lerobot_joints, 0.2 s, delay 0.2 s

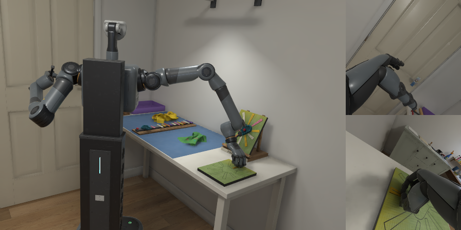R joints -5 110 -91 79 -67 30 -57, -31 -725 19, -1 -2 -100, -90 -44 1, 0, tips 17 39 108, 24 51 109, 6 44 75, -13 40 67. L joints -51 15 46 141 -95 22 -133, 365 422 381, 91 -40 -12, -41 -90 -11, 96, tips 17 13 122, 29 -106 123, 6 -107 125, -18 -107 121. Torso joints 681. Camera -1472 -352 683, 96 0 -27, 3 -100 8
{"right_j1.pos": -5.0, "right_j2.pos": 110.2, "right_j3.pos": -90.8, "right_j4.pos": 78.5, "right_j5.pos": -67.1, "right_j6.pos": 29.8, "right_j7.pos": -57.3, "right_grip.pos": 0, "right_thumb_x.pos": 17.1, "right_thumb_y.pos": 39.4, "right_thumb_z.pos": 108.1, "right_index_x.pos": 24.3, "right_index_y.pos": 51.3, "right_index_z.pos": 109.5, "right_middle_x.pos": 5.6, "right_middle_y.pos": 44.0, "right_middle_z.pos": 75.1, "right_ring_x.pos": -13.1, "right_ring_y.pos": 40.2, "right_ring_z.pos": 66.9, "left_j1.pos": -50.5, "left_j2.pos": 15.2, "left_j3.pos": 46.5, "left_j4.pos": 140.9, "left_j5.pos": -94.8, "left_j6.pos": 22.2, "left_j7.pos": -133.5, "left_grip.pos": 100, "left_thumb_x.pos": 16.8, "left_thumb_y.pos": 12.6, "left_thumb_z.pos": 122.0, "left_index_x.pos": 29.1, "left_index_y.pos": -105.9, "left_index_z.pos": 123.5, "left_middle_x.pos": 5.6, "left_middle_y.pos": -106.9, "left_middle_z.pos": 124.6, "left_ring_x.pos": -18.0, "left_ring_y.pos": -107.0, "left_ring_z.pos": 121.0, "t1.pos": 681.1}

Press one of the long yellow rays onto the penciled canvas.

{"right_j1.pos": -5.1, "right_j2.pos": 107.4, "right_j3.pos": -90.6, "right_j4.pos": 75.9, "right_j5.pos": -67.1, "right_j6.pos": 29.8, "right_j7.pos": -57.4, "right_grip.pos": 0, "right_thumb_x.pos": 18.3, "right_thumb_y.pos": 45.0, "right_thumb_z.pos": 104.4, "right_index_x.pos": 24.2, "right_index_y.pos": 44.1, "right_index_z.pos": 105.0, "right_middle_x.pos": 5.6, "right_middle_y.pos": 44.1, "right_middle_z.pos": 71.0, "right_ring_x.pos": -13.1, "right_ring_y.pos": 40.3, "right_ring_z.pos": 62.9, "left_j1.pos": -50.8, "left_j2.pos": 15.1, "left_j3.pos": 46.6, "left_j4.pos": 141.6, "left_j5.pos": -95.6, "left_j6.pos": 22.2, "left_j7.pos": -132.5, "left_grip.pos": 100, "left_thumb_x.pos": 16.8, "left_thumb_y.pos": 12.6, "left_thumb_z.pos": 122.0, "left_index_x.pos": 29.1, "left_index_y.pos": -105.9, "left_index_z.pos": 123.5, "left_middle_x.pos": 5.6, "left_middle_y.pos": -106.9, "left_middle_z.pos": 124.6, "left_ring_x.pos": -18.0, "left_ring_y.pos": -107.0, "left_ring_z.pos": 121.0, "t1.pos": 680.8}
